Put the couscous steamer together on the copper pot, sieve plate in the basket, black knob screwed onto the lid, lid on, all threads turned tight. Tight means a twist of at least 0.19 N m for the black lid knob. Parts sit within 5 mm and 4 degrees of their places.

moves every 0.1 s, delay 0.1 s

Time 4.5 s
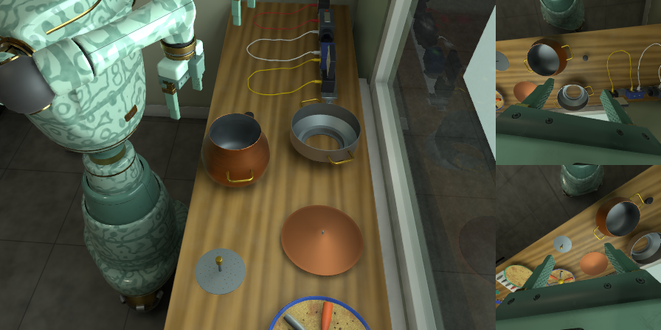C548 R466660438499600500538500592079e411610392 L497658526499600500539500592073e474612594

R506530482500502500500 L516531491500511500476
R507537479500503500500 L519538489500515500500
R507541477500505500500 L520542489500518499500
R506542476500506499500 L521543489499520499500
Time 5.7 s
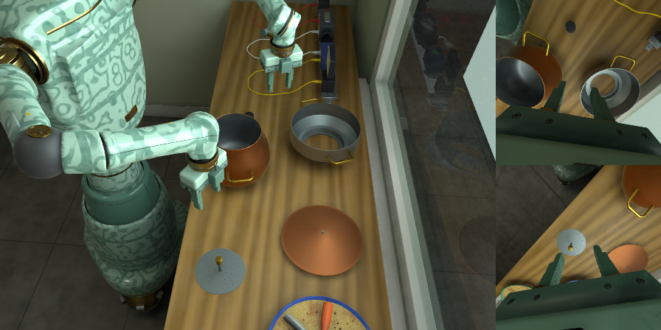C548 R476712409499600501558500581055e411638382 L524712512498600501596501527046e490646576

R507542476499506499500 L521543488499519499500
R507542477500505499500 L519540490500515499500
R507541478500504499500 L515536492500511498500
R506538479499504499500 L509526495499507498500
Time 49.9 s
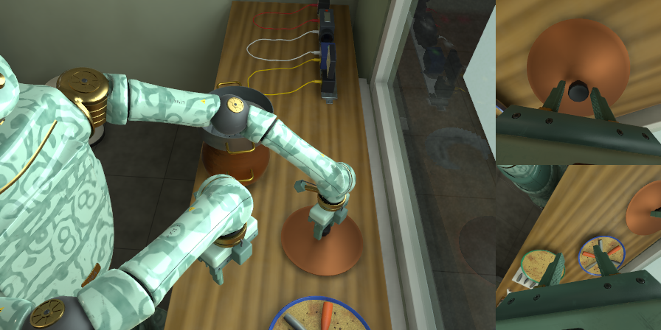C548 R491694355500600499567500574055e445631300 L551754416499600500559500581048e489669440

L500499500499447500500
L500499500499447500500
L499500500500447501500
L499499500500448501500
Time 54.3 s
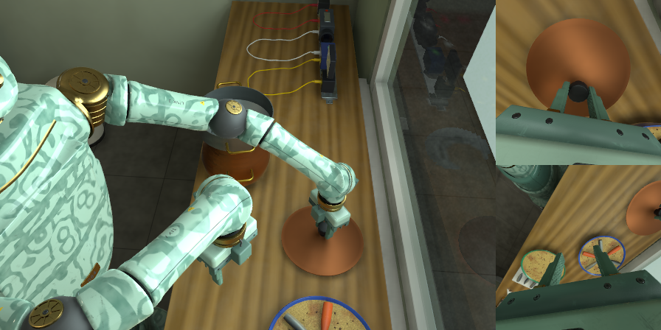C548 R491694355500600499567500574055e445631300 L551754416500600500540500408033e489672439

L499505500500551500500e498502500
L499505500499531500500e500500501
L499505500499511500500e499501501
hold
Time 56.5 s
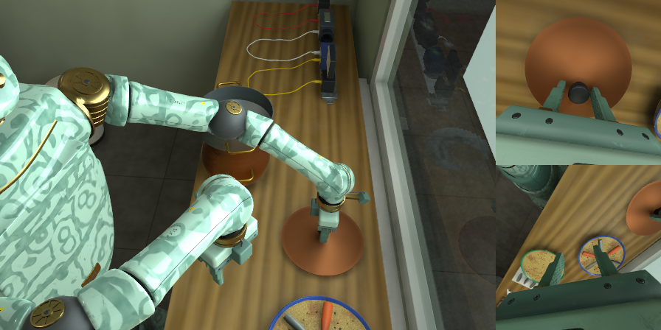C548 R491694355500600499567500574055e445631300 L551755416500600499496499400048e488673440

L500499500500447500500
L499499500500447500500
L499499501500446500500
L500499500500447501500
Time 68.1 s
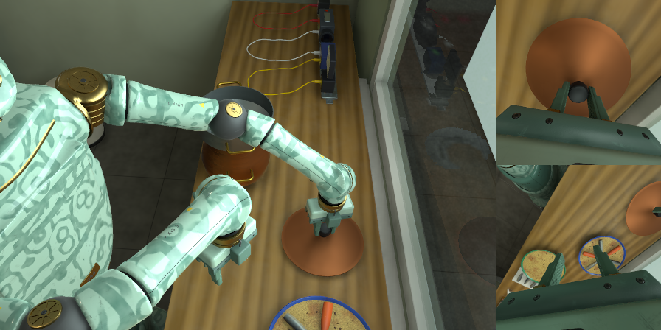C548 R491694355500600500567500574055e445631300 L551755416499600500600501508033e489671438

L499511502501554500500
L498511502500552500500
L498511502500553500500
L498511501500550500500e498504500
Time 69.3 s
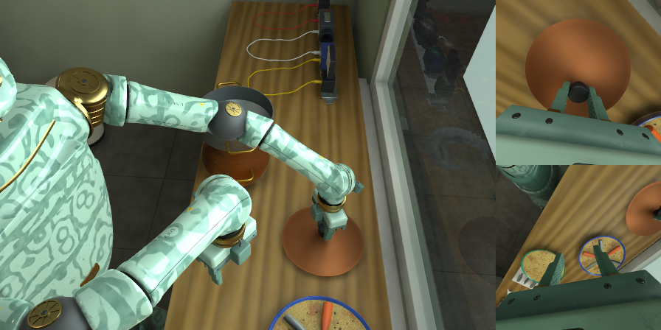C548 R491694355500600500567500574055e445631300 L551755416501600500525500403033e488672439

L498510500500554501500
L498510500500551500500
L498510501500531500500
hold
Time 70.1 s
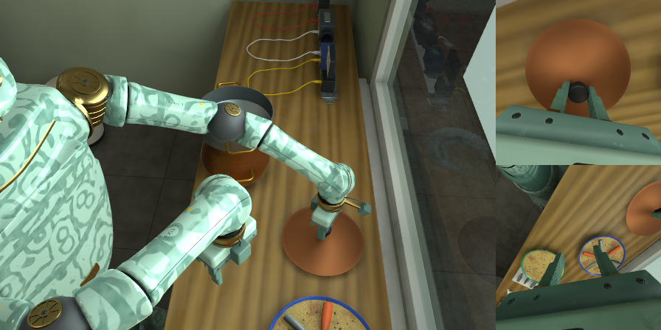C548 R491694355500600500567500574055e445631300 L551755416501600499446499416033e488674439

L497480503
L496463504
L492455507500499500500
L490452511500498500500
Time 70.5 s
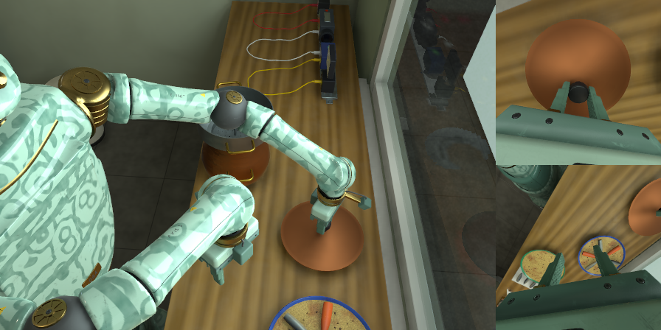C548 R492694355500600499567500574055e445631300 L550747417500600499445500416033e488669447

L489453513500498500500
L488454514500497501500e492476529
L486455515500496501500e493475526
L486454515500496500500e490477526
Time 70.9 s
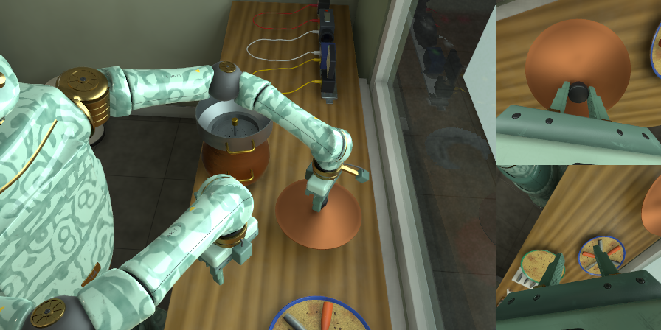C548 R491694355500600499567500574055e445631300 L545728422500600500448500414033e486659460

L486455515500496500500e489480523
L486455515500496500500e489481521
L485455516500496500500e488482520
L485456516500496500500e488483518
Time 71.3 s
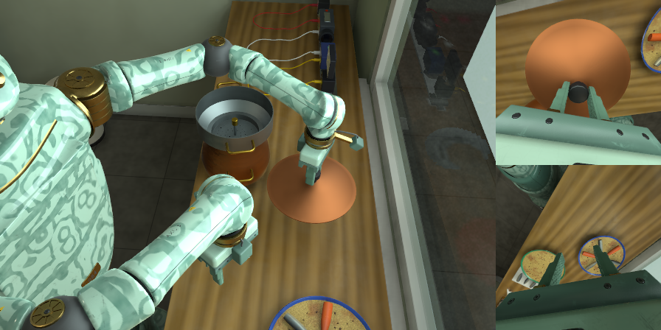C548 R491694355500600499567500574055e445631300 L539709429500600500454500411033e481649471

L484457518500495500500
L480462522500495500500
L475474528500496500500
L471487533500496500500
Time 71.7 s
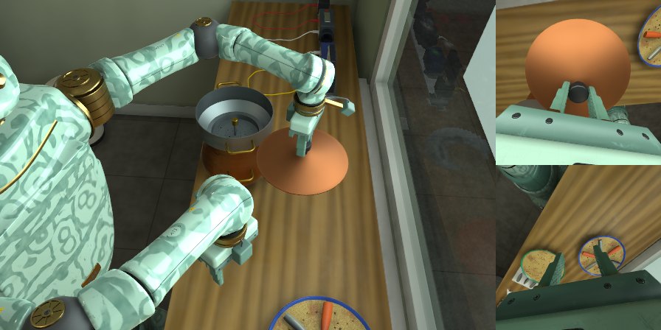C548 R491694355500600500567500574055e445631300 L532691437501600500460500408033e474643480

L469494535499495501500
L468497536500495501500
L468498536500496500500
L468498536500496500500
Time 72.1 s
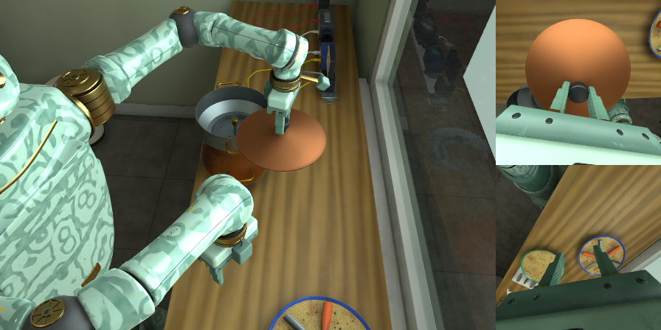C548 R491694355500600499567500574055e445631300 L519688452500600500467500406033e460644492

L467498536500496500500
L468498536500496500500
L468499536500497500500
L468499536500497501500e460508513
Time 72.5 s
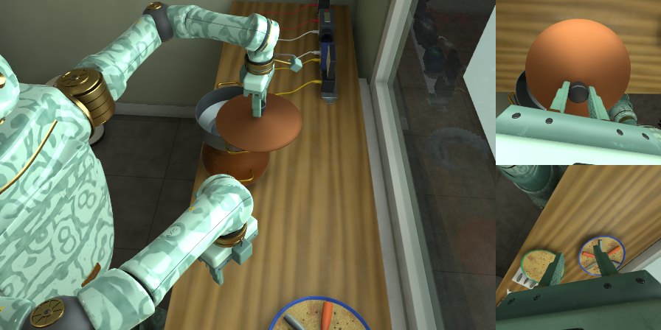C548 R491694355500600499567500574055e445631300 L505688467501600500472500404033e442646501

L470499533500497501500e464509509
L473501529500498500500
L481503521
L489504511501499500500
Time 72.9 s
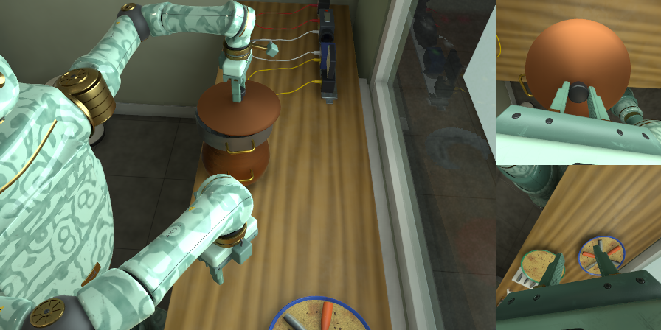C548 R491694355500600499567500574055e445631300 L492689481500600499476500403033e426650505

L496503504
hold
L499498500
hold
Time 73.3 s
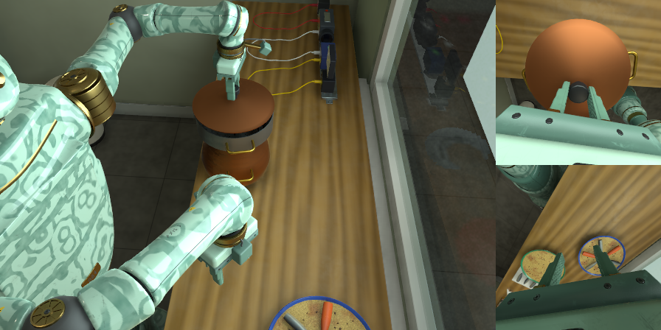C548 R491694355500600499567500574055e445631300 L489691484500600500477500403033e422651506

hold
hold
L501503500499500500500
L501507499499500499500
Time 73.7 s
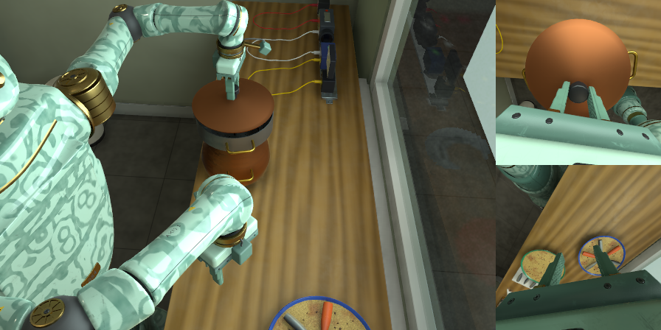C548 R491694355500600499567500574055e445631300 L489691484500600500477500403033e422651506

L500508499499500499500
L500507500
L500506500
L499506500
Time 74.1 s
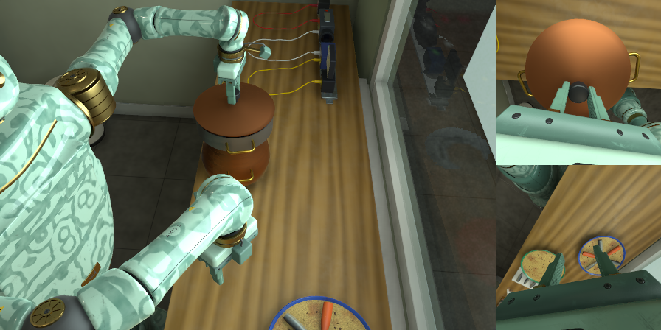C548 R491694355500600499567500574055e445631300 L490695484501600499477499403033e421652506

hold
hold
hold
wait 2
L500500499500500500535
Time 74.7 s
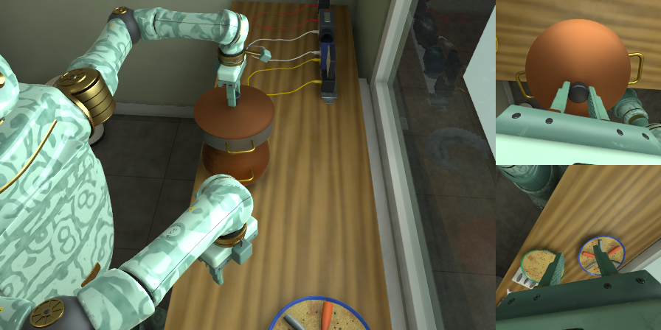C548 R491694355500600499567500574055e445631300 L490696484501600499477499403033e421652506

hold
hold
L499500500
hold
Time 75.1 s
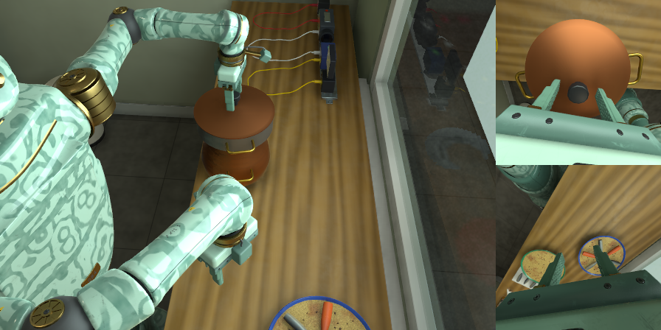C548 R491694355500600499567500574055e445631300 L490697484501600499477499403068e421652506

hold
hold
L500493500
L499484500
L496472500e502496501
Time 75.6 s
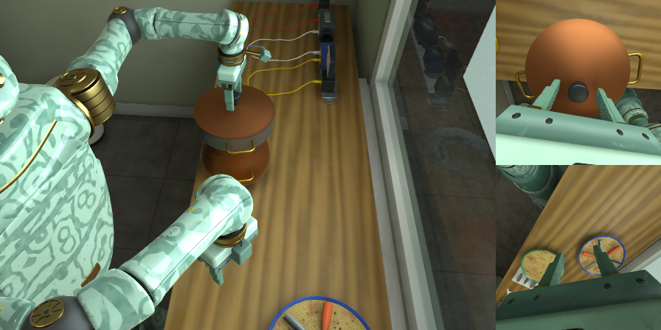C548 R491694355500600499567500574055e445631300 L490696484501600499477499403068e421652506

L490463499
L475466497
L460475495e466482501
L454481495e456478499
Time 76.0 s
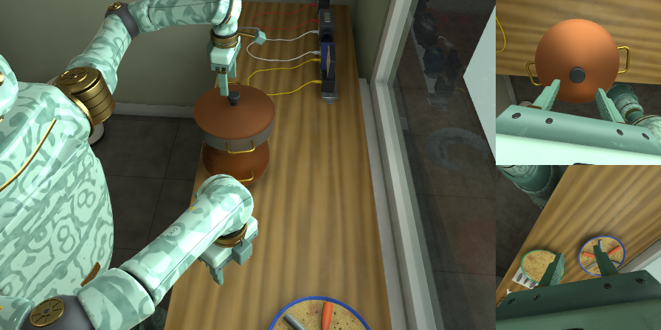C548 R491694355500600499567500574055e445631300 L484682484502600499477500403068e418649506

L456484496e456479496
L468489497e465482495
L481494497499500501500e479488496
L492497499e491494498
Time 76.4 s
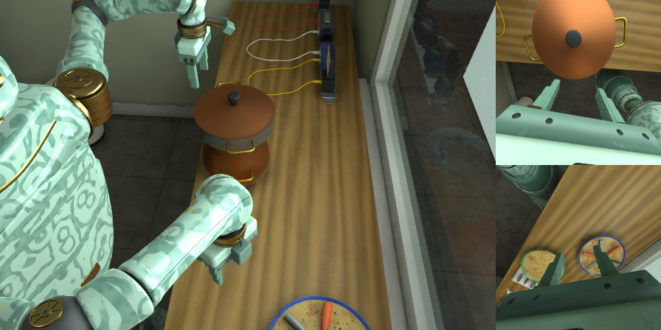C548 R491694355500600499567500574055e445631300 L467675482502600500477500403068e401640505

L497499500
hold
hold
hold
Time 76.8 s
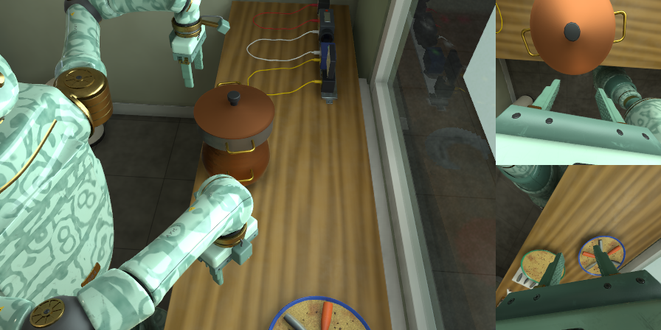C548 R491694355500600499567500574055e445631300 L465674481501600499477499403068e398639504

hold
hold
hold
hold
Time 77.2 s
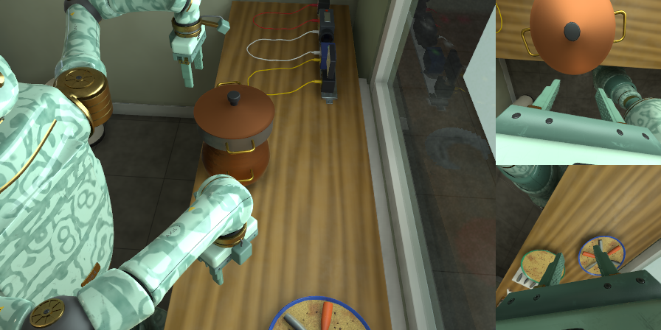C548 R491694355500600499567500574055e445631300 L465674481501600499477499403068e398639504

hold
hold
hold
hold
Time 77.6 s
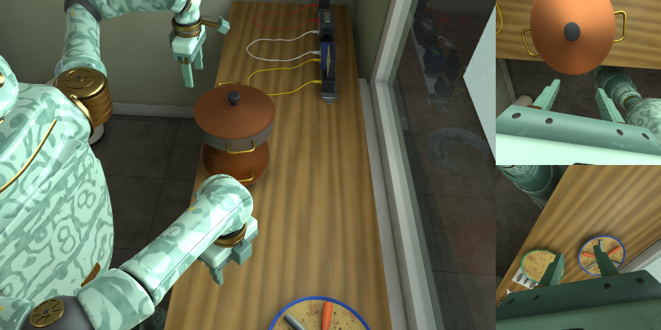C548 R491694355500600499567500574055e445631300 L465674481501600499477499403068e398639504

done
